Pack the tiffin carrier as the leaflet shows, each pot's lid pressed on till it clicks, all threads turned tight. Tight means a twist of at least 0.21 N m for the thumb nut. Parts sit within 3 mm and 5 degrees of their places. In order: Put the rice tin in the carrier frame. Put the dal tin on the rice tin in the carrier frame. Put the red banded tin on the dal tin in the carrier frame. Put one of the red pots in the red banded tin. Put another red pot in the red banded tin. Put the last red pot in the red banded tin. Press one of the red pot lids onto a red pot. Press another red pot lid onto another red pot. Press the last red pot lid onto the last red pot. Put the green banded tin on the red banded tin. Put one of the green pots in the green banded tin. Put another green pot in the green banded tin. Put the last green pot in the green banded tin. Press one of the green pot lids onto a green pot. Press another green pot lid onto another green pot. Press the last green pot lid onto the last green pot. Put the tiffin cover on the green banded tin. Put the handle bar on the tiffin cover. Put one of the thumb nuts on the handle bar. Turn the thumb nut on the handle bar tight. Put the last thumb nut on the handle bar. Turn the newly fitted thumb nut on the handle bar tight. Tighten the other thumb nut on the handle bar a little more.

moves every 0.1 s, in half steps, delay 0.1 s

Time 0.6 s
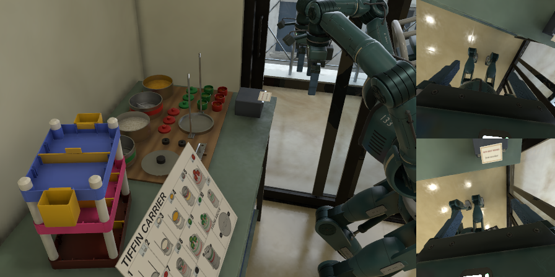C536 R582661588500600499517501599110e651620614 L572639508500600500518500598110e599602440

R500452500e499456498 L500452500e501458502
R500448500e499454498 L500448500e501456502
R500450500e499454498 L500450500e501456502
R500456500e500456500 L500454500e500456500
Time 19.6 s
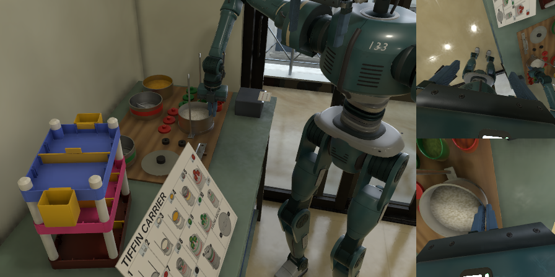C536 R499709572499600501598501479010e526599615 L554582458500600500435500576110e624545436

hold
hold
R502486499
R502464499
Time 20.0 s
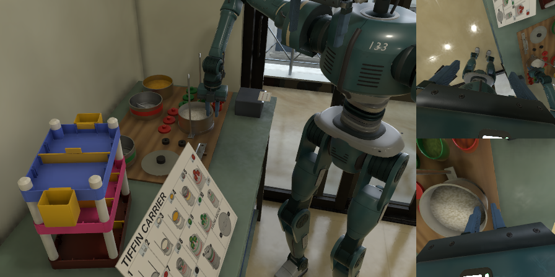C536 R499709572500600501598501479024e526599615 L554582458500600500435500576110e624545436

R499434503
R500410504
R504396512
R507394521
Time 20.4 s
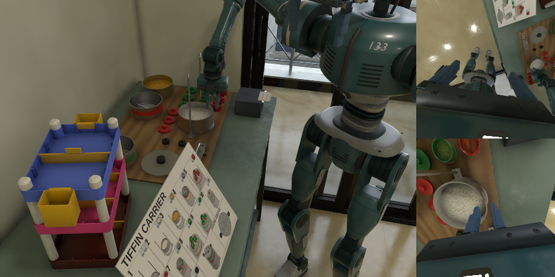C536 R499697572499600501598501479024e532591617 L554582458500600500435500576110e624545436

R511400537e583440511
R517410554e593446510
R521426575e593458505
R516446591
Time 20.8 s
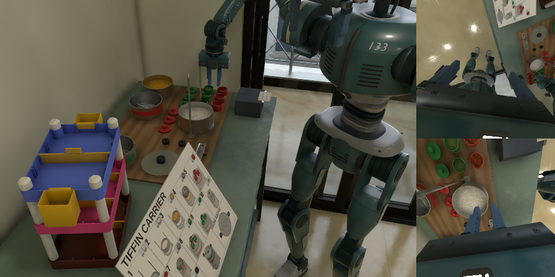C536 R501676580499600501598501480024e549577619 L554582458500600500435500576110e624545436

R500472599
R479494602
R458516597501500497500
R444534586
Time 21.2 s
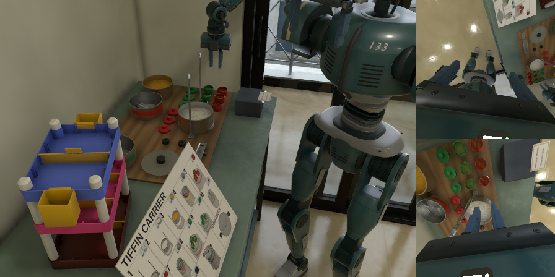C536 R501669600499600501598501480024e562574620 L555582458500600500435500576110e624545436

R433544576504500498500
R427550568506500499500
R424554562509500500500
R421556557509500500500
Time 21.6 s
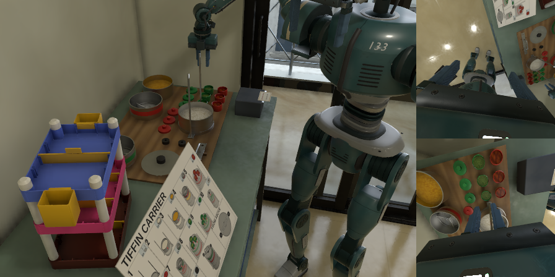C536 R488677616501600502598500480024e551582622 L554582458500600500435500576110e624545436

R422556554509500500500
R420558551509500500500
R418558550
R419558547
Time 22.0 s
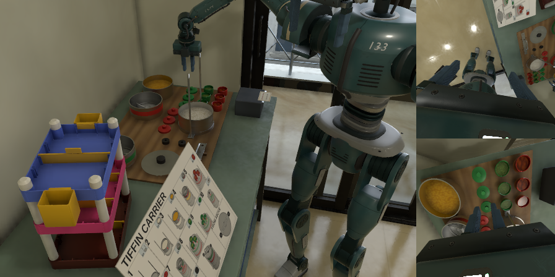C536 R471689627502600507598500479024e535595620 L554582458500600500435500576110e624545436

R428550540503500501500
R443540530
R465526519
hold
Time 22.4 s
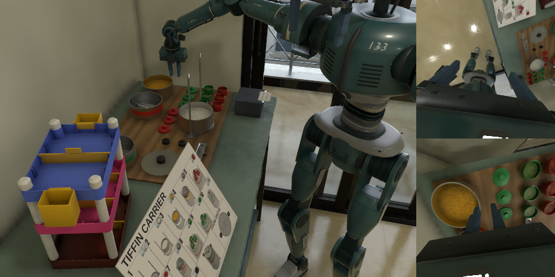C536 R457699636502600508598500479024e521611612 L554582458500600500435500576110e624545436

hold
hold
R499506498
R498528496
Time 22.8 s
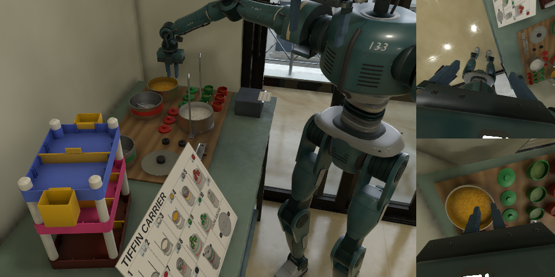C536 R455701637501600508598500479024e519614611 L554582458500600500435500576110e624545436

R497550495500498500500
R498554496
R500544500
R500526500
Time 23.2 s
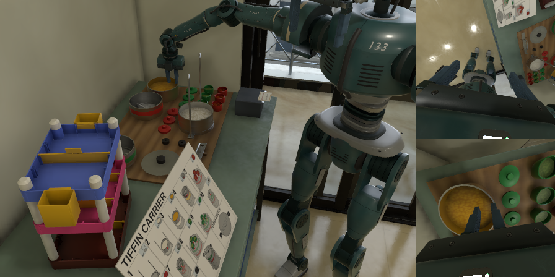C536 R454709636501600508598500480024e516619608 L554582458500600500435500576110e624545436

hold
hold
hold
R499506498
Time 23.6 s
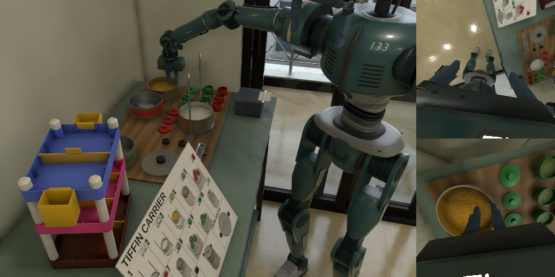C536 R455710636502600508598500479023e515620606 L555582457500600500435500576110e624545436

R499472503
R500456500
R502464499502500499500
R500480500
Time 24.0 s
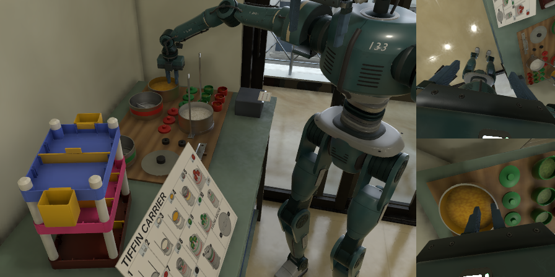C536 R455707636501600508598500480024e517618608 L555582458500600500435500576110e624545436

R498494501500500500500
hold
hold
R518502491
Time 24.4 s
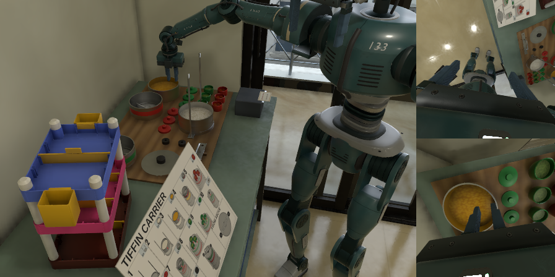C536 R454704636502600509598500480024e517616609 L554582458500600500435500576110e624545436

R532506483
R532518483500502500500
R519532490
R509538495
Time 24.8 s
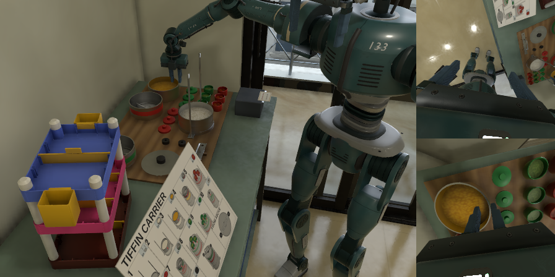C536 R459706633502600509598500480024e520612612 L555582458500600500435500576110e624545436

R502532499
R499518498
R500504500
hold
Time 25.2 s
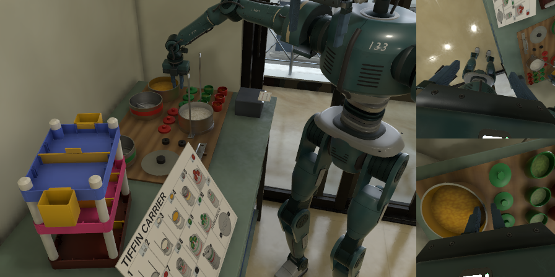C536 R460712633502600509598500479024e519614611 L554582458500600500435500576110e624545436

hold
R500500500500500500476
hold
hold
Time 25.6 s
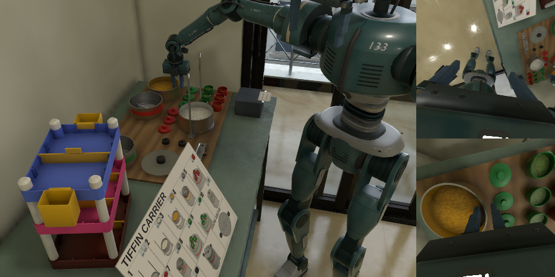C536 R460712633502600509598500479019e519614611 L554582458500600500435500576110e624545436

hold
hold
hold
R498496501
R500476500
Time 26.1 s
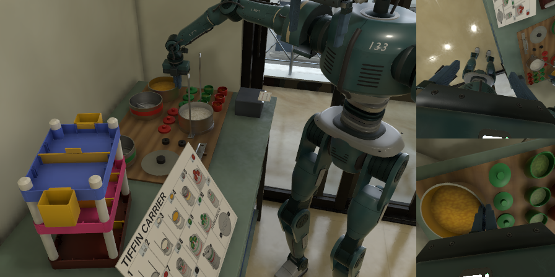C536 R461712633502600509598500479004e519614611 L554582458500600500435500576110e624545436

R499448498
R500416496
R502396487499500503500e542450532
R506398477
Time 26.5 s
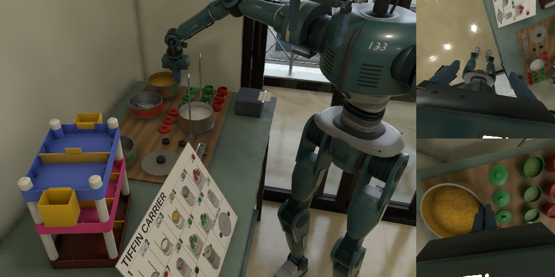C536 R460703632503600509598499479004e522609613 L554582458500600499435500576110e624545436

R508416460
R509440432
R510458407
R511470392
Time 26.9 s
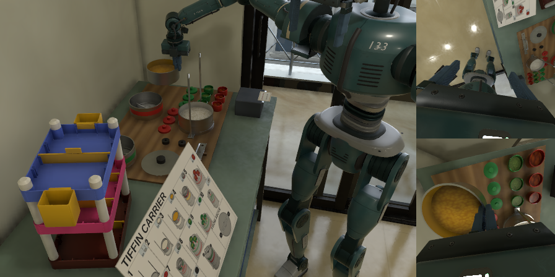C536 R462685624502600509598500479004e530600618 L554582458500600499435500576110e624544436

R512476390
R515480391
R519486390e497506499
R528490390e495510498
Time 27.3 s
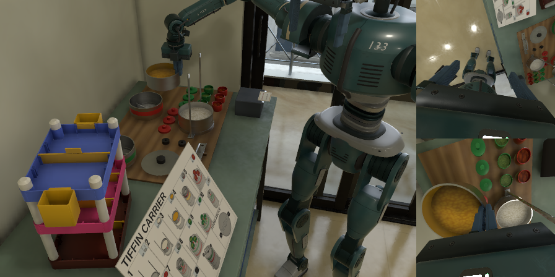C536 R465680602502600509598499480004e531598618 L554582458500600499435500576110e624544436

R536492396e495508498
R536496418
R528498442
R516500471498500501500
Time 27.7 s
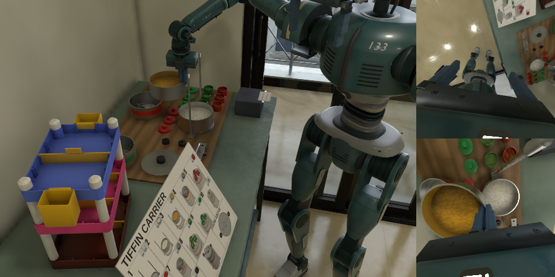C536 R472679581502600509598500480004e529599617 L554582458500600500435500576110e624544436

R506498490
hold
hold
R526496493502500504500
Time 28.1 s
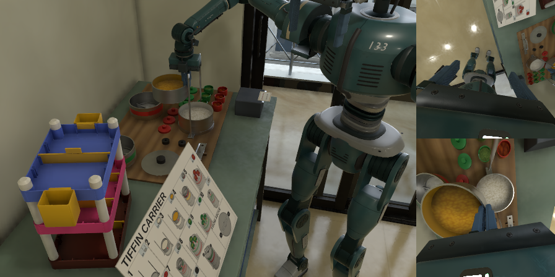C536 R475679577503600508598499480004e529600617 L554582458500600499435500576110e624545436

R554496487
R585498480
R599500477501502502500
R587514481
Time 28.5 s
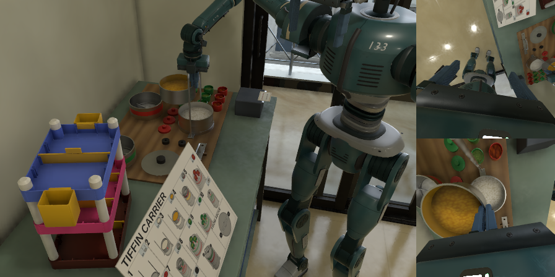C536 R485679575502600509598500480004e534595619 L554582458500600500435500576110e624545436

R563530487501500502500
R532554492
R510568497
R500558500
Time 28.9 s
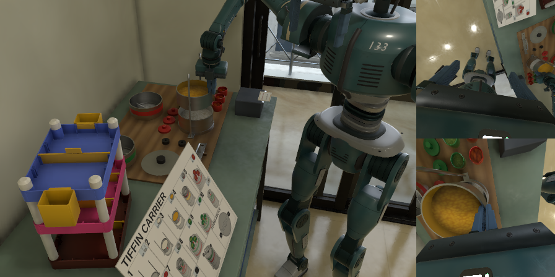C536 R499685572501600510598501479004e536592620 L554582458500600500435500576110e624545436

R501536502
R501518502
R500510500
R500504500
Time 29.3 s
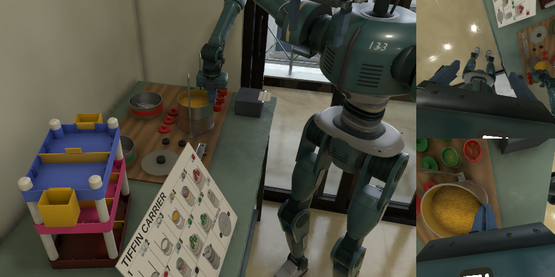C536 R499695572502600510598500479004e532596618 L554582458500600500435500576110e624545436

hold
hold
R500498500
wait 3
R500500500500500500520
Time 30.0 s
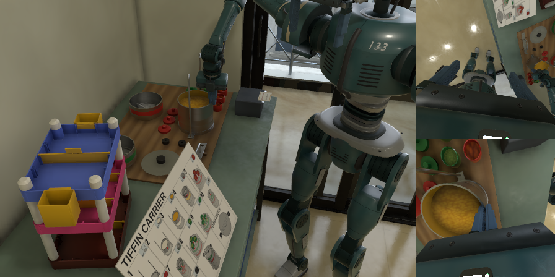C536 R499695572501600510598501479004e531596618 L554582458500600500435500576110e624545436

hold
hold
hold
hold
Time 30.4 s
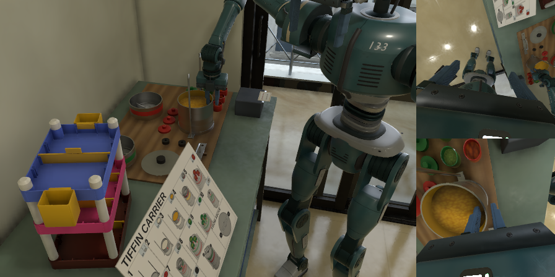C536 R499695572502600510598500479024e531596618 L554582458500600500435500576110e624545436

hold
R500490500
R500466500
R491440500
R472418508496498500500
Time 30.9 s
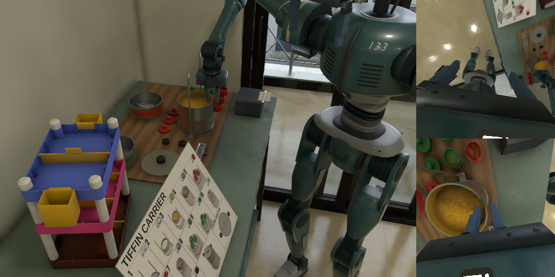C536 R499691572501600510598501479024e533594618 L554582458500600500435500576110e624545436

R446414517494498501500
R415434531492498502500
R393468541491496500500
R382508551489496501500
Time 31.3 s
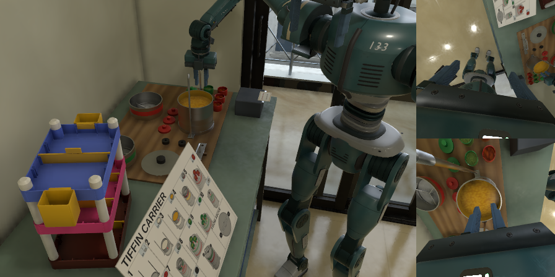C536 R486676577500600505598501481024e538591620 L555582458500600500435500576110e624545436

R384542554490496503500
R395568558490496503500
R403582556490496503500
R409588555492496502500
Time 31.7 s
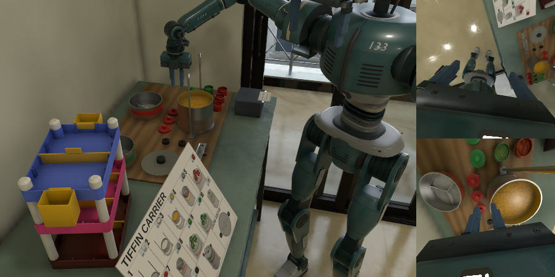C536 R462685587500600496599500484024e528600617 L554582458500600500435500576110e624545436

R418582550495498503500
R438568537497498504500
R460546523497498504500
R481524512
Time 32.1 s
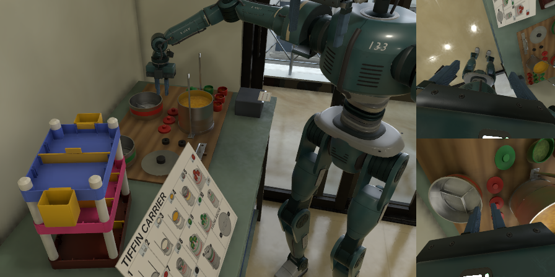C536 R447700596499600491599500485024e517614609 L554582458500600500435500576110e624545436

hold
hold
hold
R499520498502508499500
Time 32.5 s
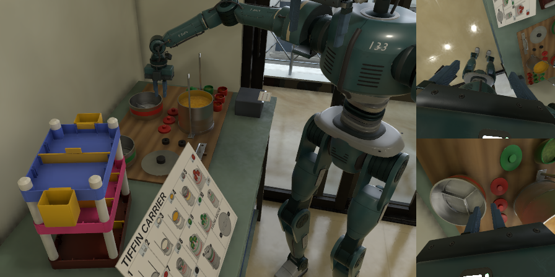C536 R445702597498600491599501486024e515617607 L554582458500600500435500576110e624545436

R498542496502514499500
R498550496
R499542498
R500526500
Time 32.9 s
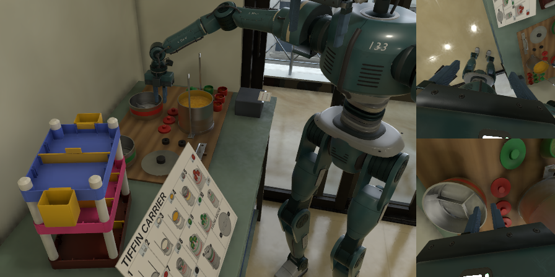C536 R445710596498600492598500479024e514620605 L554582458500600500435500576110e624545436

hold
hold
hold
R500500500500500500476
hold
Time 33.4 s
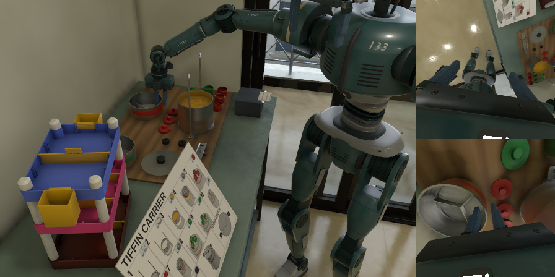C536 R445712596498600492598500479024e513622604 L554582458500600500435500576110e624545436

hold
hold
hold
hold
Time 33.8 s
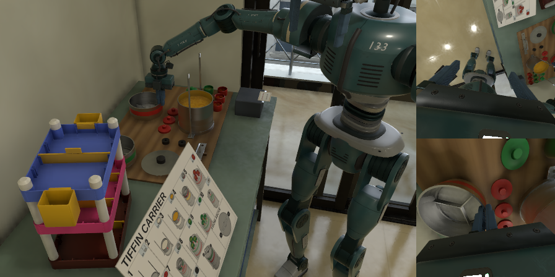C536 R445712596498600492598500479004e513622604 L554582458500600500435500576110e624545436

R500486500
R502464499
R508436494
R523414483
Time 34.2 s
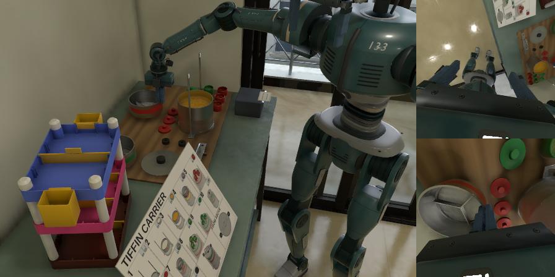C536 R445707596499600492598500479003e514621605 L554582458500600500435500576110e624545436

R539406475
R549406468498502501500
R553412463e551444537
R556416461e551452532
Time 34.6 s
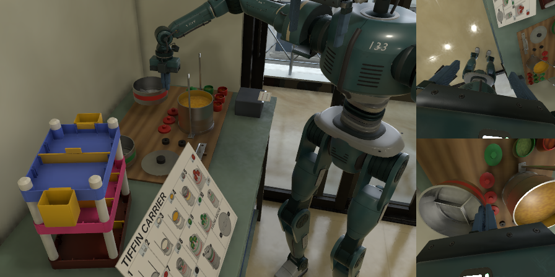C536 R454688591498600492598501479003e522608613 L554582458500600500435500576110e624545436

R563428456e551456528
R572446448e548458522
R571470447e538470516
R560488455
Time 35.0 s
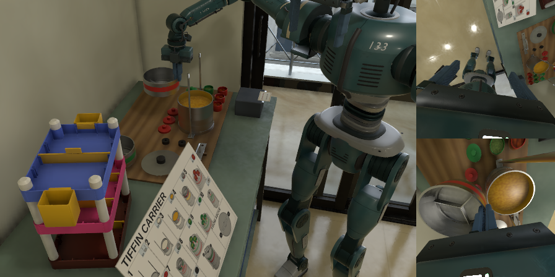C536 R468675582498600492598501479003e532598619 L554582458500600500435500576110e624544436

R539498471
R519502488
R504500495
hold
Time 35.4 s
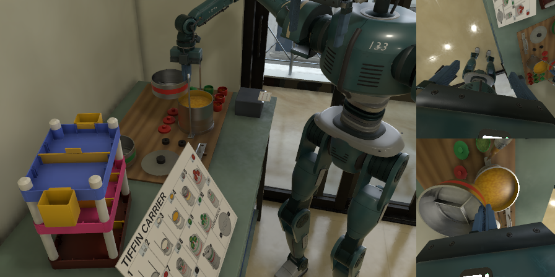C536 R475674577498600492598500479003e536595620 L554582458500600500435500576110e624544436

hold
R518498495
R541500492
R565498486
R581498482
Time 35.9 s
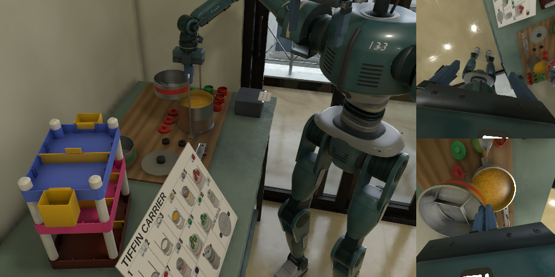C536 R478674576498600492598500479003e538593621 L554582458500600500435500576110e624544436

R586500480
R578502481501500497500
R553508488503500494500
R527516495503500489500
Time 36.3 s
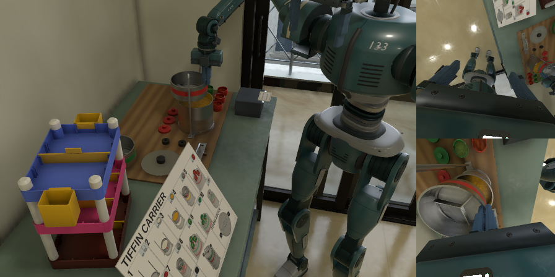C536 R495674572498600493598500479003e546587622 L554582458500600500435500576110e624544436

R508520498
R500518500501500497500
R500514500
R500510500
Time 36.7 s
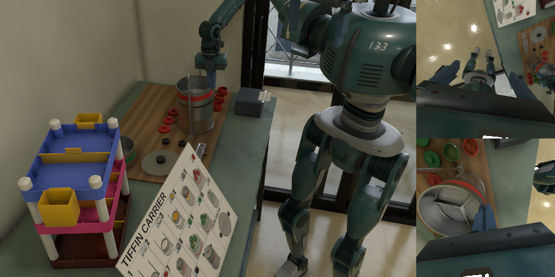C536 R499678571504600494598495479003e544587622 L554582458500600500435500576110e624544436

hold
R496502500
R496500500
R497500499
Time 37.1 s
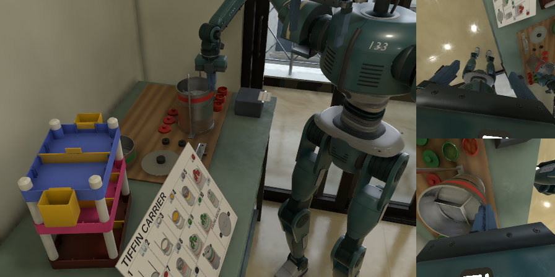C536 R498680571503600494598495479003e543588621 L554582458500600500435500576110e624544436

R497502499499500503500
R499506498498500505500
R502508499499498507500
R503508501499498507500
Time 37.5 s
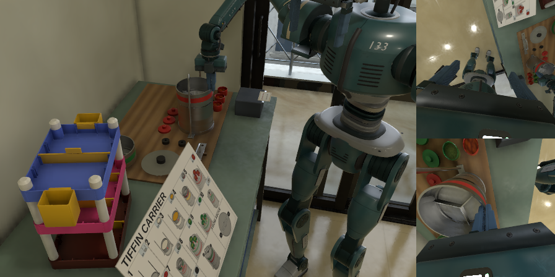C536 R498680571502600493598497479003e543588621 L555582458500600500435500576110e624544436

R503508501
R504506503
R503504501500500500500
hold
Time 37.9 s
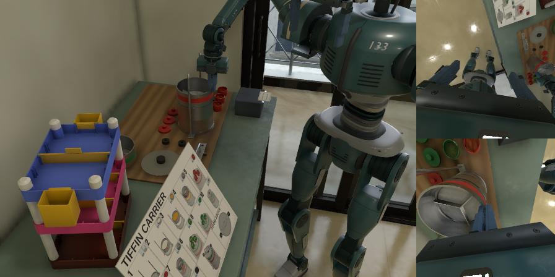C536 R499681571498600492598500479003e545587622 L555582458500600500435500576110e624544436

hold
R500490500e505506504
R500480500
R499482498
